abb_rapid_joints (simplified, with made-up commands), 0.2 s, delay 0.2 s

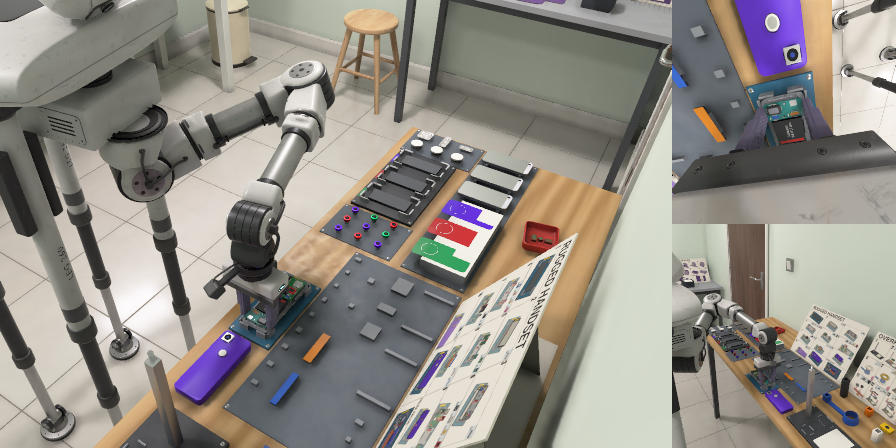R joints -50 108 87 137 75 80 13, 543 -113 34, 0 0 -100, -99 16 0, 49. Torso joints 487. Base. Camera 918 -726 870, -26 71 -65, 93 37 3
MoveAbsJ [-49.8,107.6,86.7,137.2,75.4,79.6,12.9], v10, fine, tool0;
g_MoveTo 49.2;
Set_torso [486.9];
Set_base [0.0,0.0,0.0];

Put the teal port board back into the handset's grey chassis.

MoveAbsJ [-49.8,107.5,86.9,137.2,75.7,79.5,12.9], v10, fine, tool0;
g_MoveTo 64.2;
Set_base [-0.2,-0.2,0.0];
